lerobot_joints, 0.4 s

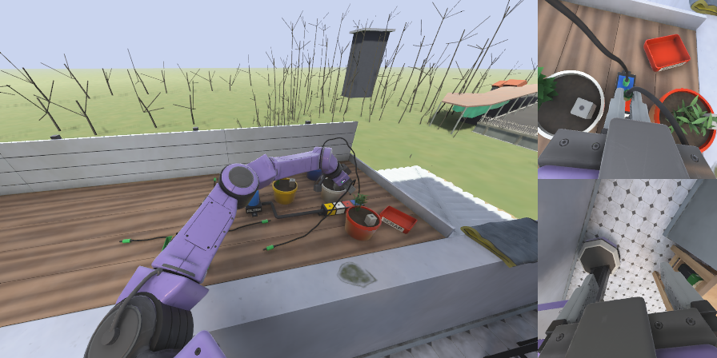R joints 159 -17 -58 79 72 -127 -4, 407 -423 374, 0 0 -100, 0 -100 0, 94. L joints 108 26 56 48 130 50 133, 778 204 121, 56 -43 -71, -60 -80 0, 12. Torso joints 732. Base. Head 41 33. Camera 117 59 549, 63 56 -54, 66 -75 0
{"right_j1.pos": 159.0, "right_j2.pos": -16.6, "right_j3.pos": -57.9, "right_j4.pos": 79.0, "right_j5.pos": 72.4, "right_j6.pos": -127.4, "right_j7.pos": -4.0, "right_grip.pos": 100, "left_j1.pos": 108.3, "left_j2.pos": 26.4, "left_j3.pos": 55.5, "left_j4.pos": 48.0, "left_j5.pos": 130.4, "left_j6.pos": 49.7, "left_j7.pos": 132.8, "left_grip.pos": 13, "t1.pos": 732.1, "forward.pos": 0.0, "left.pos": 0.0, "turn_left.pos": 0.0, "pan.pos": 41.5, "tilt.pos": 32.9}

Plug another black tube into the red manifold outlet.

{"right_j1.pos": 159.0, "right_j2.pos": -16.6, "right_j3.pos": -57.9, "right_j4.pos": 79.0, "right_j5.pos": 72.4, "right_j6.pos": -127.4, "right_j7.pos": -4.1, "right_grip.pos": 100, "left_j1.pos": 103.5, "left_j2.pos": 26.5, "left_j3.pos": 56.6, "left_j4.pos": 47.8, "left_j5.pos": 131.1, "left_j6.pos": 45.4, "left_j7.pos": 132.0, "left_grip.pos": 0, "t1.pos": 732.1, "forward.pos": 0.0, "left.pos": 0.0, "turn_left.pos": 0.0, "pan.pos": 41.3, "tilt.pos": 32.9}
